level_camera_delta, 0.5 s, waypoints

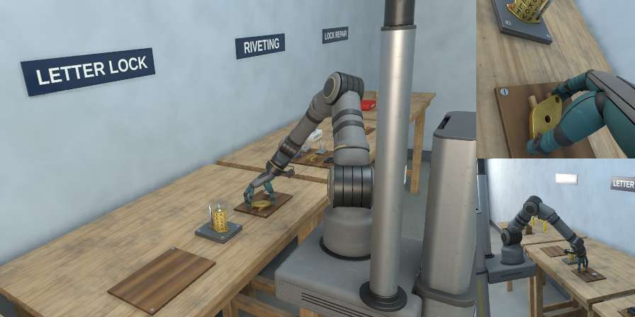R 38 569 1210, 0 100 -1, -100 0 0, 70, tips 13 -1 105, 20 82 106, 5 79 105. Base. Camera 595, -2 32 95, 100 7 0

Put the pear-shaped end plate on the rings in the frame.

R500500500500500500482t500512500i500496501m500491500 B500500500
